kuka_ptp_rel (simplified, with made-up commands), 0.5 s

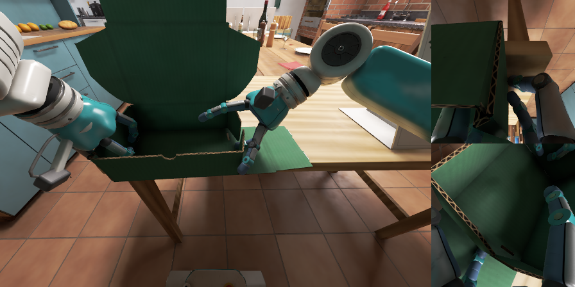R joints 32 26 -37 102 71 -72 46, 402 -28 808, -4 72 -70, 100 6 1, 126, tips 0 -98 106, 72 0 123, 0 98 106, -36 0 122. L joints 36 49 -56 132 31 -91 31, 382 196 803, 44 -4 -90, -63 70 -34, 20, tips 0 17 121, 18 0 121, 0 -17 121, -15 0 120. Torso joints 415. Base. Head 0 43. Camera 159 0 1012, 73 0 -68, 0 -100 0

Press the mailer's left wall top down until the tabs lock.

R: PTP_REL {A1 3.65, A2 0.30, A3 -2.22, A4 1.31, A5 -3.55, A6 -4.56, A7 6.10}
R: SET_ring({ring_x 1.4, ring_y 0.0, ring_z -0.4})
L: PTP_REL {A1 -0.01, A2 -0.03, A3 -0.04, A4 0.08, A5 -0.07, A6 -0.09, A7 0.06}
